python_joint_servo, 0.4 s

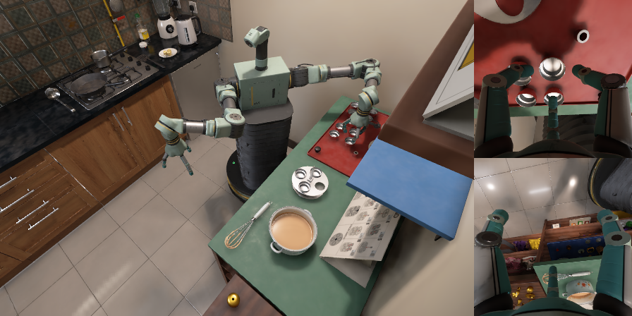R joints 98 -4 74 94 31 134 -52, 426 -483 189, 0 0 -100, 0 100 0, 142, tips 0 -82 147, 71 41 147, -71 41 147. L joints 121 82 -117 119 -121 111 -24, 362 437 90, 0 0 -100, 91 -41 1, 69, tips 0 43 146, 37 -21 146, -37 -21 146. Torso joints 245. Base. Camera 1181 -296 1069, -63 6 -77, 18 98 -6
right.servo_j([1.704, -0.075, 1.295, 1.640, 0.548, 2.339, -0.901])
right.gripper.move(0.142)
right.move_thumb(0.000, -0.082, 0.147)
right.move_index(0.071, 0.041, 0.147)
right.move_middle(-0.071, 0.041, 0.147)
left.servo_j([2.114, 1.428, -2.042, 2.071, -2.106, 1.935, -0.421])
left.gripper.move(0.069)
left.move_thumb(0.000, 0.043, 0.146)
left.move_index(0.037, -0.021, 0.146)
left.move_middle(-0.037, -0.021, 0.146)
torso.move(0.245)
base.move(0.000, 0.000, 0.000)

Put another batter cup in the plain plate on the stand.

right.servo_j([1.704, -0.075, 1.295, 1.641, 0.548, 2.339, -0.901])
left.servo_j([2.114, 1.433, -2.045, 2.068, -2.113, 1.942, -0.428])
left.gripper.move(0.070)
left.move_thumb(0.000, 0.043, 0.147)
left.move_index(0.037, -0.022, 0.146)
